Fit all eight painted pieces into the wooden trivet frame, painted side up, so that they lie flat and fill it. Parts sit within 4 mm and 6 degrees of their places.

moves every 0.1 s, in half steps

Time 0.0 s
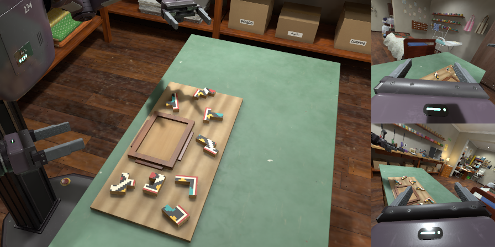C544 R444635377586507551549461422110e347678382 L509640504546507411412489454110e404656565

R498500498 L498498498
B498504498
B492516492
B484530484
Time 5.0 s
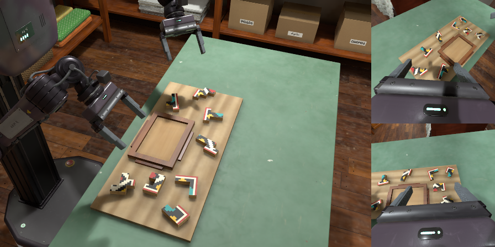C544 R470666411570567475466501406110e370683417 L504668498531568433409500458110e430635594

R556534536499508496460 L527556506505464503460
R567546543500510498500 L535568507505456503500
R572552546500512498460 L538576509507450503500
R574552550499512496460 L536576513507448503460
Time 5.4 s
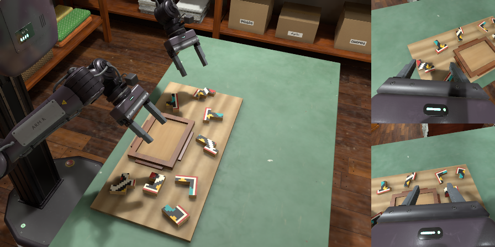C544 R486677420569565468458500409070e384669387 L512683500549571449428500430080e429642591

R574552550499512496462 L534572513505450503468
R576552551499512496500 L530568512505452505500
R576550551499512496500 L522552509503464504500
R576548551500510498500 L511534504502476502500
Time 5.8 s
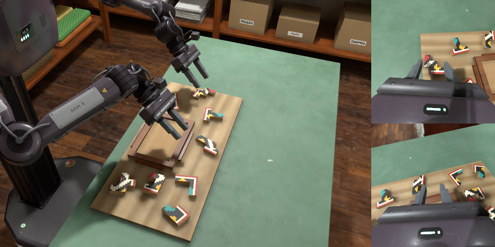C544 R503689430567563460449500414034e406653386 L519697502559574468453500412055e429651585

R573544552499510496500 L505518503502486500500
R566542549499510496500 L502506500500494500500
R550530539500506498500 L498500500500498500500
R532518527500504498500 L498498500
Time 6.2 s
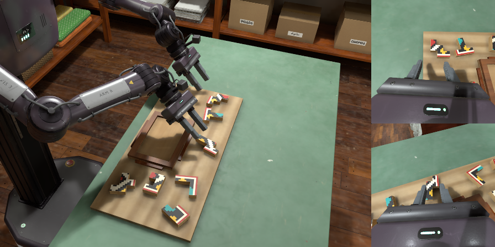C544 R516697439565561454443499418034e419647400 L520699503560574471457500410055e429653583

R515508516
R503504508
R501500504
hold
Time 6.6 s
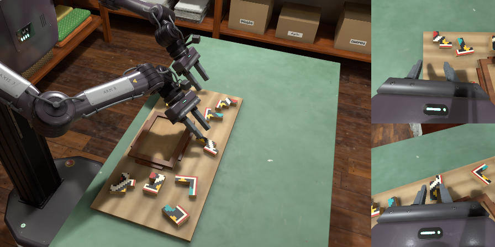C544 R518698440565561454442500418034e421646404 L520699503560574471457500410055e429653583

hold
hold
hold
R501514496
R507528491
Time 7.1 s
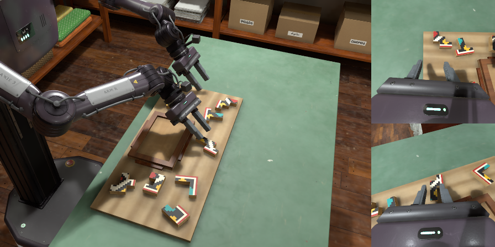C544 R519701440565561454442500418034e422646404 L520699503560574471457500410055e429653583

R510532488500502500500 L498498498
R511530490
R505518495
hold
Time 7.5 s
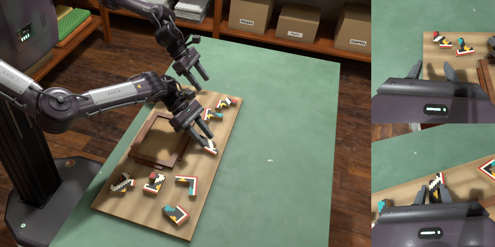C544 R521706439564561454442500419034e423645407 L520699503560574471457500410055e429653583

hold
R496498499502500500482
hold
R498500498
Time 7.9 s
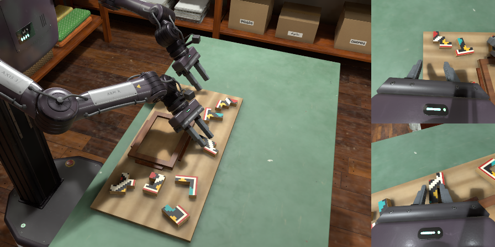C544 R521706439564561454442500419028e422645406 L520699503560574471457500410055e429653583

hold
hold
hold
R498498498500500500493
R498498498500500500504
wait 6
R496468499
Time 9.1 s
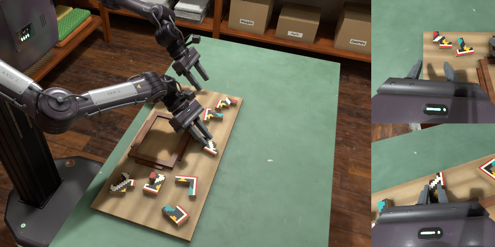C544 R521706439564561454442500419020e422645407 L520699503560574471457500410055e429653583

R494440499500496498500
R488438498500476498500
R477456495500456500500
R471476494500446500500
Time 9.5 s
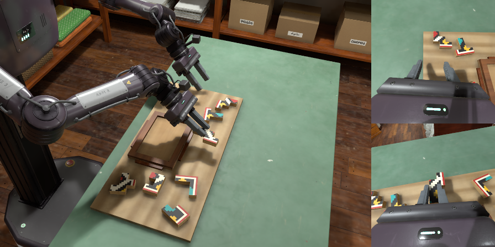C544 R518694438573561470461501408020e420642394 L520699503560574471457500410055e429653583

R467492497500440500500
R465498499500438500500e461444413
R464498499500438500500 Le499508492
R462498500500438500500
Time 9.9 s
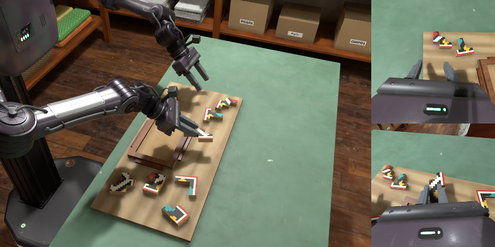C544 R510694438579561505506500400020e411630375 L520699503560574471457500410055e429654583

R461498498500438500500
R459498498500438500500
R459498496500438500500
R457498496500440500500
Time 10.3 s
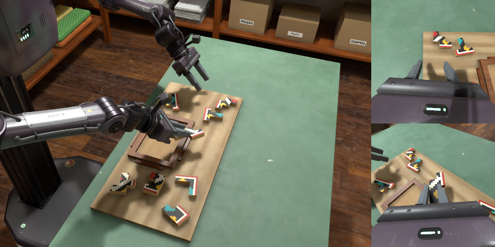C544 R502694438568561540550500414020e401623365 L520699503560574471457500410055e428654583

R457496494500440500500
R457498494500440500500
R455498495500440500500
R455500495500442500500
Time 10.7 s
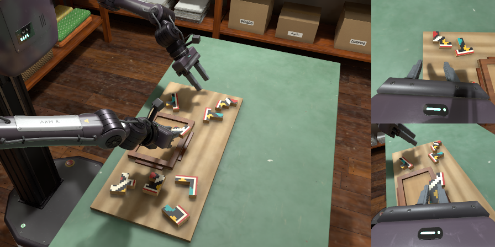C544 R494693437548561563580499440020e398618362 L520699502560574471457500410055e428654583

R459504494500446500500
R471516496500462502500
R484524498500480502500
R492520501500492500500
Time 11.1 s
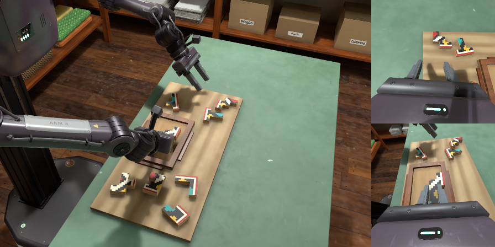C544 R487697436527561575594500466020e402617364 L520699502560574471457500410055e428654583

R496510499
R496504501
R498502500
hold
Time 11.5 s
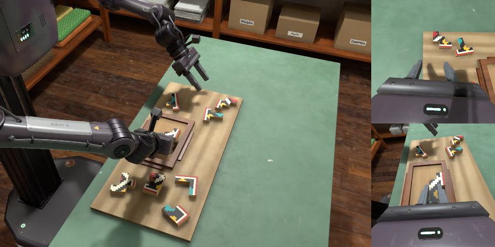C544 R487699436527561574594500466020e402618364 L520699502560574471457500410055e428654583

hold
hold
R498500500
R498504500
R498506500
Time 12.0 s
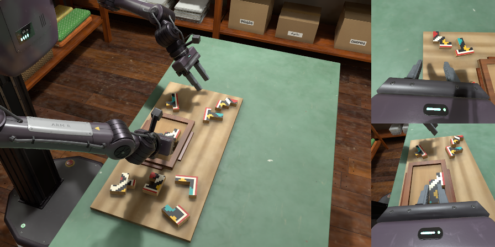C544 R488699436527561574594500466020e403618365 L520699502560574471457500410055e428654583

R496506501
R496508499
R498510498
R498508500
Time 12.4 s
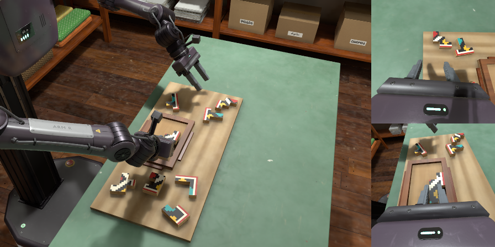C544 R487702436527561574594500466020e403619365 L520699502560574471457500410055e428654583

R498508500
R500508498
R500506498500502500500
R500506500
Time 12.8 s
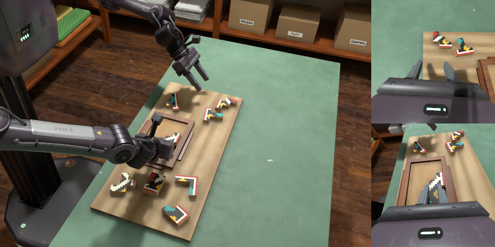C544 R488704436527561574594500466020e403620365 L520699502560574471457500410055e428654583

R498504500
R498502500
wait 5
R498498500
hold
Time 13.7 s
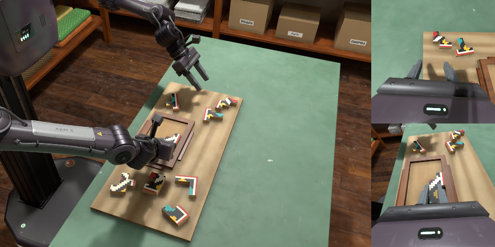C544 R488704436527561574594500466020e403621366 L520699502560574471457500410055e428654583

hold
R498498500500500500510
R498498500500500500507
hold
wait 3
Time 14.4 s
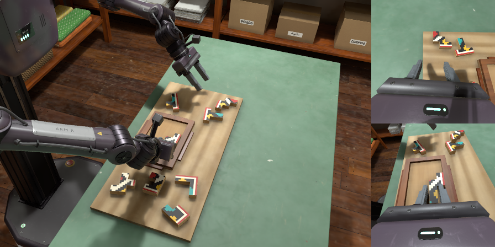C544 R488704436527561574594500466027e404621366 L520699502560574471457500410055e428654583

hold
hold
R497468492500504498500 L503498495500486500500
R500442484500512500506 L510498488500470500500
R509454468500532500500 L517496481500456500500
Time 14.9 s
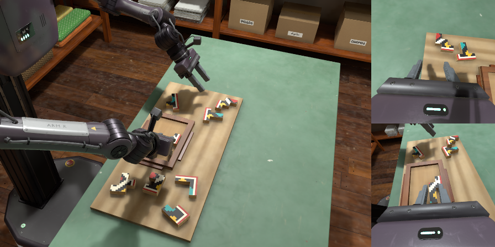C544 R489697434533561572591500459027e401618363 L522699501564574481471500404055e430657579

R519482455500550500500 L523498478500444500500
R523498448500560500500e461510480 L525498478500438500500
R526502447500562500500 L523498478502436500500
R523506448500562502500 L521498479502436500500
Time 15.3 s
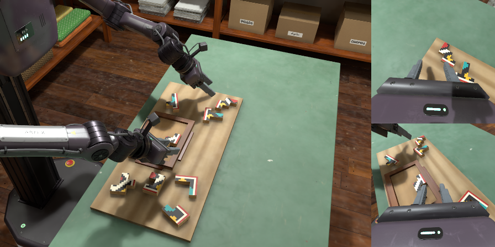C544 R494696422560562550564500423033e391619358 L527699496565575512518500402055e437664563

R523504448500562500500 L521498479500436498500
R522504446498562500500 L519498479500436498500
R520506446498562502500 L519498479500438500500
R518504447500562500500 L517500477500438500500
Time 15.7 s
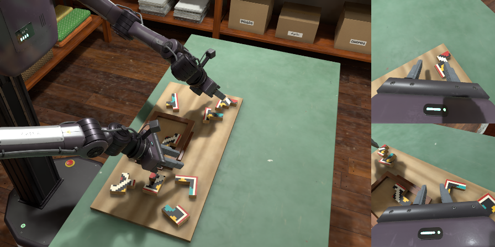C544 R499698412575563522528500404033e388623358 L532699492555574538557500418055e448662543

R515506449500558500500 L515500476500438500500
R510502462498544500500e524508513 L515498476500440500500
R506500475498530500500 L513496478500444500500
R504498487500516500500 L508498485500458500500
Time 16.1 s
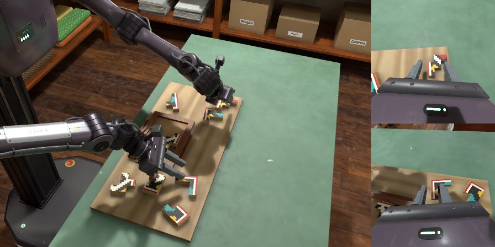C544 R502699403578563494492501400033e392625360 L536699485530574560589500455055e456653520

R499500496500506500500 L503498491500472500500
R498498500498502500500 L500498498500486500500
L498498500500494500500
R498496502500500500500
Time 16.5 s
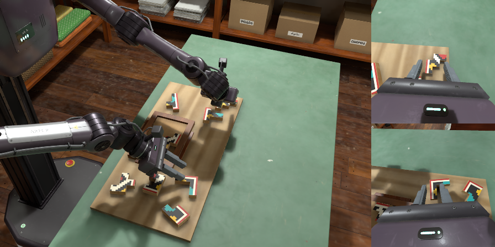C544 R501699402577563493491500400033e392625360 L536699484523574563594500465055e457648512

hold
R498498502
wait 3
L497498505
R499500504 L497498507
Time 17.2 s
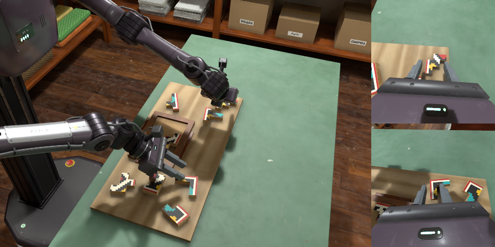C544 R501699402577563493491500400033e392625360 L536699484523574563594500465055e457648512

L497498507
hold
hold
L499512508
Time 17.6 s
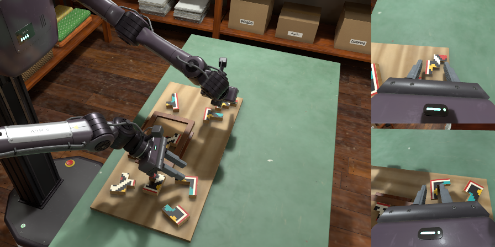C544 R501699403577563493491500400033e392625360 L536699485523574563594500465055e457648512

L502526516
L505532518
L505528518500500498500
L500516510
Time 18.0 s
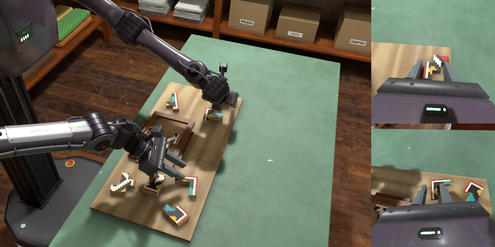C544 R502699403577563493491500400033e392625360 L538706488524574563594500465055e457649512

L497504507
hold
L496498503498500500482
hold
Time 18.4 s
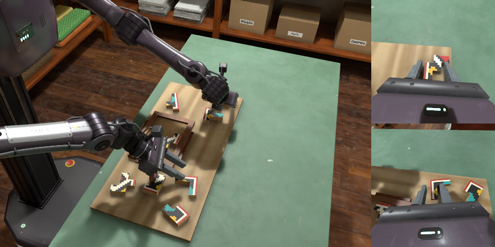C544 R501699403577563493491500400033e392625360 L538706488524574562594500465055e457649513

hold
hold
hold
hold
L496498503500500500493
L496498503500500500504
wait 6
L496466503500502500500
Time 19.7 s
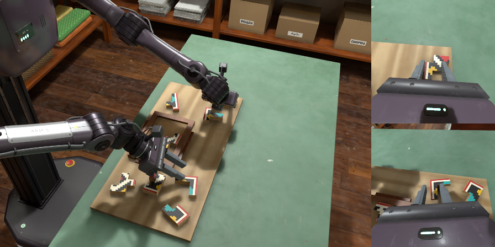C544 R502699403577563493491500400033e392625360 L537706488524574563594500465043e457649513

L496438501500506500500
R498496502 L491442493500526500500
L483462482500548500500
L479480479500558500500
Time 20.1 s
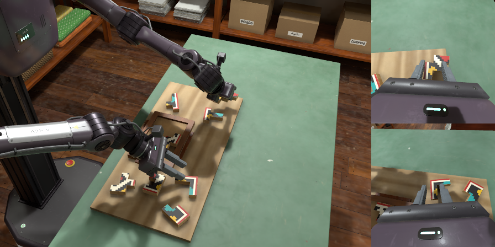C544 R502699403577563493491500400033e392625360 L536696486533574558587500452043e456654523

L478492475500560500500
L480498473502562500500
L479498471500562500500
L477498471500562500500
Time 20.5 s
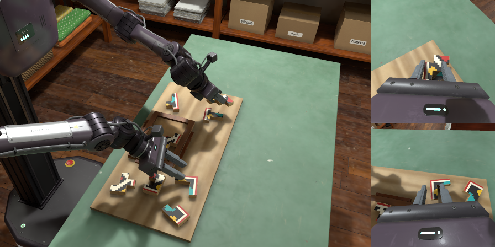C544 R502699403577563493491500400033e392625360 L531694479558574534551500414043e451660536

L475498471500562500500
L473498472500562500500
L473498470498562500500e474514544
L471496470498560500500
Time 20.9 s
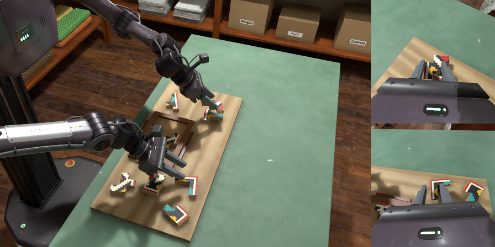C544 R502699403577563493491500400033e392625360 L526694472567574504506500400043e446663547

L471496470500560500500
L469498470500562500500
L469498470500562500500
L467498471500562500500
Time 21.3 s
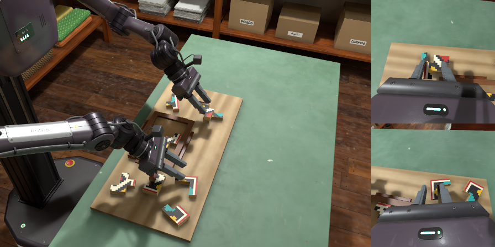C544 R502699403577563493491500400033e392625360 L520694465562574474460500408043e442664555

L465498469500562500500
L465498471500562500500e508490511
L463496471500562500500e510488502
L462496473498562502500e518484497
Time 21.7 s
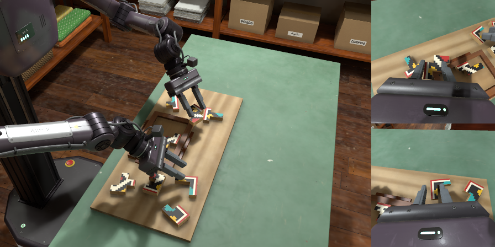C544 R502699403577563493491500400033e392625360 L513694460546574451426501433043e443661558

L462496473498562502500e525482490
L462498475500562500500e530482481
L460496476500562500500
L460498476500562500500
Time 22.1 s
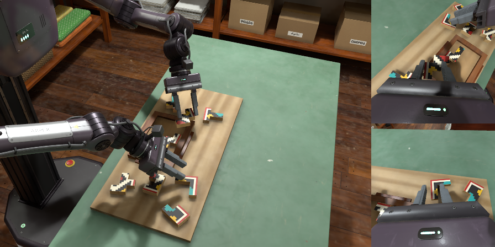C544 R502699403577563493491500400033e392625360 L504694453514574435402500480043e449657556

L460498478500562500500e543464463
L461500480500560500500e552448466
L463502483500554500500e552440466
L474514492500538500500e536454472
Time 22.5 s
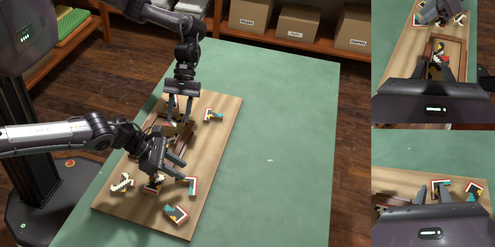C544 R502699403577563493491500400033e392625360 L497694449487574434402500520043e459647549

L485524496500520500500e521472481
L494522499500508500500e511484490
L498510502e507490495
L498504502e506492497
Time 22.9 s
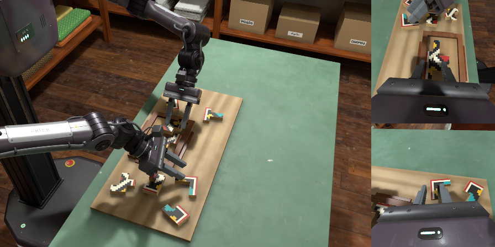C544 R502699403577563493491500400033e392625360 L494698448478574437406500534043e461643548

Le504492497
hold
hold
hold
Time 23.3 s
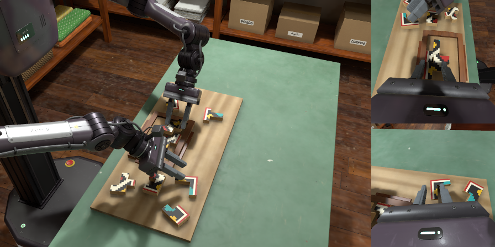C544 R502699403577563493491500400033e392625360 L494699448478574437406500533043e462642548

hold
hold
hold
L498498498
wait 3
L498500502
